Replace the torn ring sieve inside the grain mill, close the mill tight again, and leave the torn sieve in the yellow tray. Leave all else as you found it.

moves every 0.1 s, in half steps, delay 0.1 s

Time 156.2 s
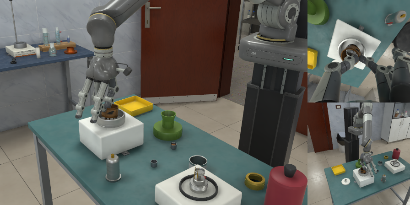C524 R460616508500600500453500412000t500488676i530602673m500510678r470601673e541495527

R506448517500494500500i500498501
R510470543501488498500i500496502m500493497e512472518
R518490568501482498500
R525504588500476500500t500507497i500497501m500491496r500499501
R526510601500472500500i500497501m500489495r500498501
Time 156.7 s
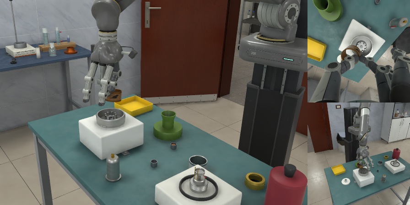C524 R464608523499600500466499406000t500488676i530598675m500510678r470597675e545483535

R527516604501470498500t500509496i500497501m500487494
R526520601501470498500t500510496m500486494
R526526599500472500500t500511495m500484493
R528528600500472500500
R528532600501472498500i500499500
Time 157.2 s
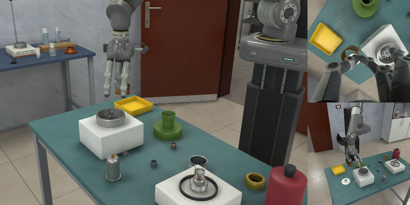C524 R470613548499600499491499400000t500489675i530595676m500509678r470595676e545478548

R525536597502472501500
R524542594502474501500
R524546590500476500500
R521552580500478500500
R517554565500482500500
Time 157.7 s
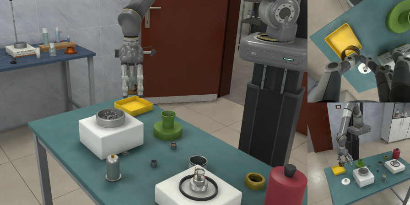C524 R478626576500600500519500402000t500489675i530594676m500509678r470595676e540481568

R512550544500488500500
R508544527500492500500
R505534515
R500522504t500507497i500500501m500489496r500499501
R500510500t500506497m500491496
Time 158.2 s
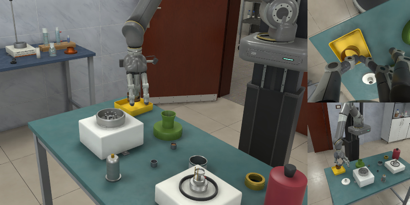C524 R480637584500600499526499403000t500489675i530594676m500509678r470595676e536487574

Rt500504498m500494497
Ri500501499m500493497r500501499
Rt500505498i500502499r500502499
hold
hold
R497512501
